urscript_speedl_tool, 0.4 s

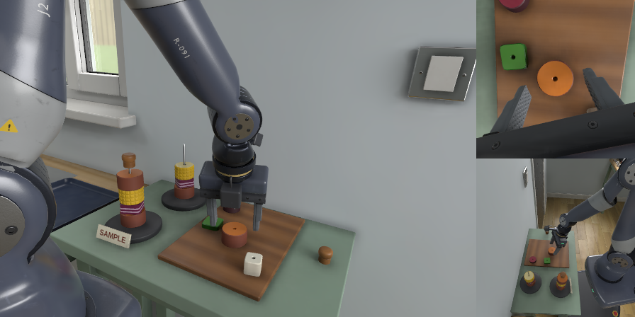R 8 286 482, 5 95 29, 99 -1 -14, 70. Camera 347, 2 32 95, 100 -5 0

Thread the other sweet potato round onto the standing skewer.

speedl(in_tool([-0.016, -0.001, 0.078, 0.00, 0.00, 0.00]), a=5)
rq_move(112)
